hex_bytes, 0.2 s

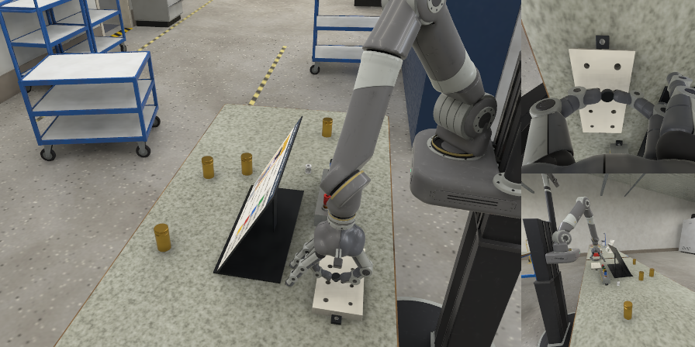R 164 796 777, 0 100 0, -97 0 24, 17, tips 0 -23 157, 30 105 172, 0 18 160, -30 106 171. Base. Camera 854, -1 54 84, 100 2 0

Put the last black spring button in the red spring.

66A8057127F680B9AFFC38008008008007D88098008008008007D7817800800800
